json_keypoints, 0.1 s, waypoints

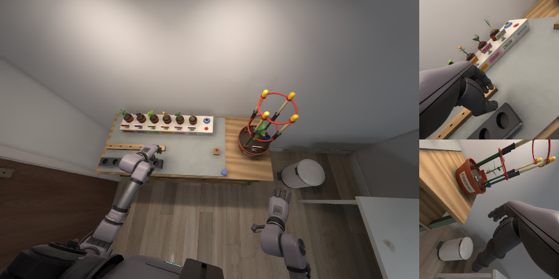R 279 -310 170, 24 -51 -83, 97 11 21, 96, tips 15 -12 123, 26 105 124, 5 106 125, -16 106 122, -40 102 103. L 380 377 116, 0 1 -100, -100 0 0, 26, tips 15 -26 124, 22 -67 125, 5 -67 126, -11 -40 66, -27 -38 60. Base. Camera 216 15 923, 38 9 -92, 23 -97 0
{"right": {"points": [250.8, -249.3, 269.0, 223.0, -316.4, 157.3, 335.7, -303.7, 181.9], "thumb": [15.0, -12.1, 123.1], "index": [25.9, 105.4, 124.4], "middle": [5.0, 106.3, 125.3], "ring": [-16.1, 106.2, 121.7], "little": [-39.7, 102.0, 103.2]}, "left": {"points": [379.9, 376.1, 235.7, 356.8, 376.8, 115.7, 402.9, 376.9, 115.7], "thumb": [14.9, -26.2, 124.5], "index": [22.3, -67.3, 125.3], "middle": [5.0, -67.3, 125.5], "ring": [-11.3, -39.9, 65.8], "little": [-27.0, -37.6, 59.6]}, "base": [0.0, 0.0, 0.000]}

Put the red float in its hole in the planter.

{"right": {"points": [252.4, -252.7, 270.2, 224.3, -319.9, 158.6, 337.0, -307.6, 183.2]}, "left": {"points": [381.9, 373.3, 235.9, 359.0, 373.7, 115.9, 404.9, 373.8, 116.0], "thumb": [15.0, -26.0, 124.5], "index": [22.7, -67.4, 125.3], "middle": [5.0, -67.6, 125.8], "ring": [-11.4, -39.9, 65.8], "little": [-27.3, -37.4, 59.0]}, "base": [11.5, -33.6, -0.063]}
